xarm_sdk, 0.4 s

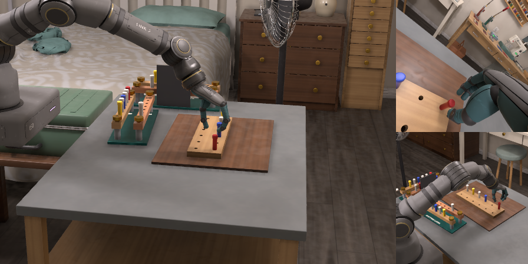R 647 27 89, -1 0 -100, 95 -30 -1, 28, tips 13 19 104, 17 60 105, 4 60 105. Base. Camera 834 -1588 662, -13 93 -34, 99 15 2
arm.set_servo_cartesian([647.0, 27.4, 88.7, -179.6, 0.1, 72.5])
arm.set_gripper_position(299)
arm.move_thumb(12.8, 18.9, 104.4)
arm.move_index(17.3, 60.0, 104.9)
arm.move_middle(3.6, 59.8, 105.2)
base.move(0.0, 0.0, 0.0)

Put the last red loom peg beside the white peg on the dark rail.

arm.set_servo_cartesian([651.0, 25.5, 85.4, -179.8, 0.0, 72.5])
arm.move_thumb(12.6, 18.6, 104.4)
arm.move_index(17.3, 60.6, 104.8)
arm.move_middle(3.2, 60.5, 105.1)
